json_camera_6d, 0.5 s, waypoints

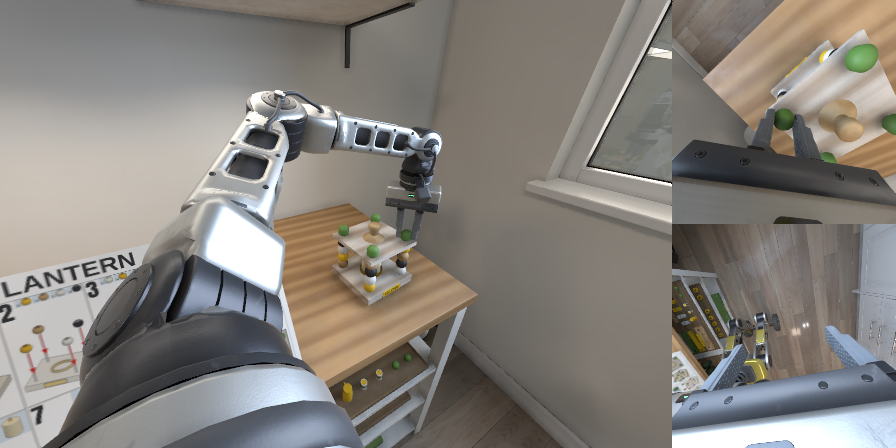R 399 154 -230, 0 87 49, 47 44 -77, 110. L 172 21 591, 0 87 49, -94 -17 30, 26. Base. Head 62 30. Camera 466, 0 -87 -50
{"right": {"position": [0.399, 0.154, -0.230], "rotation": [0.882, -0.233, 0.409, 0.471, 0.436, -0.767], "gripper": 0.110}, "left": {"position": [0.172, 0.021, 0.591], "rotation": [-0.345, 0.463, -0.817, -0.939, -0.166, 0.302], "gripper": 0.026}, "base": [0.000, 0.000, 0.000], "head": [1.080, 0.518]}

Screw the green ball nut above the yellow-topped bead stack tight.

{"right": {"position": [0.399, 0.154, -0.229], "rotation": [0.882, -0.233, 0.409, 0.471, 0.436, -0.767], "gripper": 0.110}, "left": {"position": [0.172, 0.021, 0.592], "rotation": [-0.126, 0.488, -0.864, -0.992, -0.062, 0.110], "gripper": 0.036}, "base": [0.000, 0.000, 0.000], "head": [1.078, 0.519]}
